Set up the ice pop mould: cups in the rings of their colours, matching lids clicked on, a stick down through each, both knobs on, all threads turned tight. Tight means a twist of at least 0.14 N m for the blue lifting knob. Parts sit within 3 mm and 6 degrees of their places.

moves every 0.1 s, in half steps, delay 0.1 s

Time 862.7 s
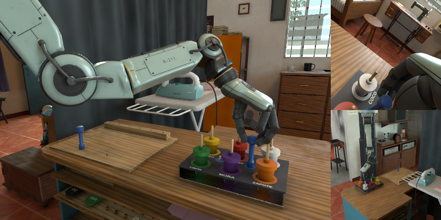C514 R558556394503600502587498450017t513538648i531572649m508576650r486551567e452512362

R501498496499528502500
R499498496500512500500t513525492
hold
Rt515525492
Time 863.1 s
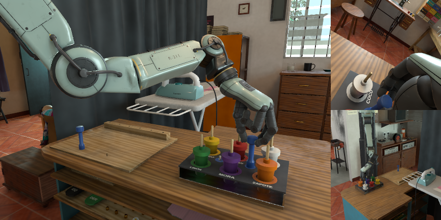C514 R558556394503600501577498436017t513538648i531572649m508576650r486551567e455509367

hold
R501498496499508502500
R501498496499518502500t516526492
R499498497500528500500
R499498497500540500500
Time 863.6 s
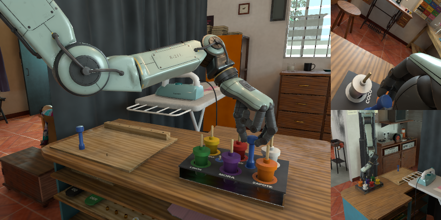C514 R558556394503600501573498432017t513538648i531571649m508576650r486551567e457508368

R499498496499540502500t519525492i497491497m499485494
R499498496499532502500
R499498497500522500500t522525491
hold
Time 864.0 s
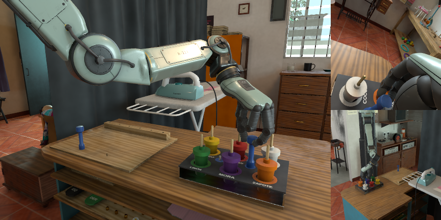C514 R558556394503600500554498416015t511539648i532572649m507575650r486551567e462503372

Ri497490496m500487494
hold
Rt517525492
Rt510511498i498495499m499494498
R501496498t500499500i500500501m499500500
R501494498i500501500m500501500
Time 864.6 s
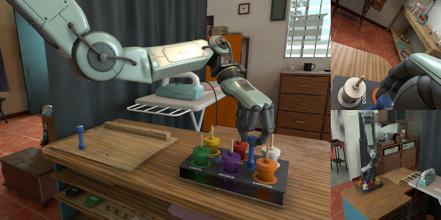C514 R558556394503600500551498414016t510539648i532572649m508575650r486551567e463502373

Rt501500500
R500488500t501500500i500501500m500501500
R500476500i500502500m500502500
R498456499499494502500t502496500i500506500m500505500r500499501
